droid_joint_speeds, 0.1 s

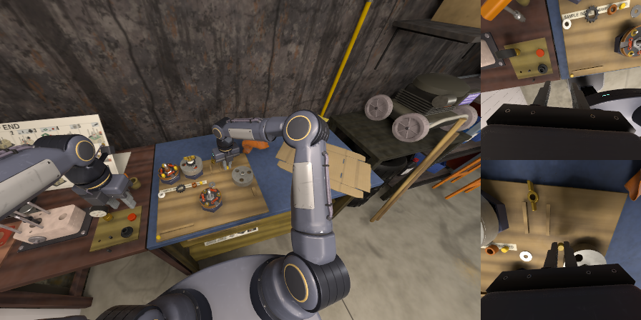R joints -1 52 22 76 -40 67 26, 558 -97 56, 0 0 -100, 17 -98 0, 12. L joints -15 3 -10 107 -20 72 -4, 373 255 204, 0 0 -100, -26 -97 0, 40. Torso joints 503. Base. Camera 50 -21 666, 65 -18 -74, -27 -96 0

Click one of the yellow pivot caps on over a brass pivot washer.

[-0.14, -0.39, 0.15, 0.62, 0.04, -0.06, 0.43, 1.00, -0.01, 0.00, 0.00, -0.02, 0.00, 0.02, 0.00, 0.64, -0.007, 0.000, 0.000, 0.00]
